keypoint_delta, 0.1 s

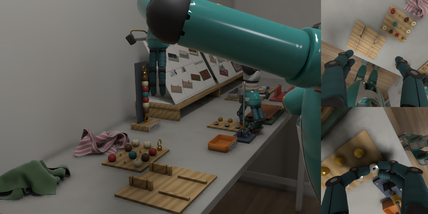R 314 469 1357, 0 100 -1, 45 -1 -89, 15, tips 0 -18 129, 12 14 130, -12 14 131. L -8 212 1000, 0 100 0, 9 0 100, 98, tips 0 59 150, 12 -57 151, -12 -56 151. Base. Camera 484, -1 27 96, 100 3 0

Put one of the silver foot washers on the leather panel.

R500500500506500487493500514t500504498i500497499m500496498 L500500500503500528498500473t500515496i500485496m500484496
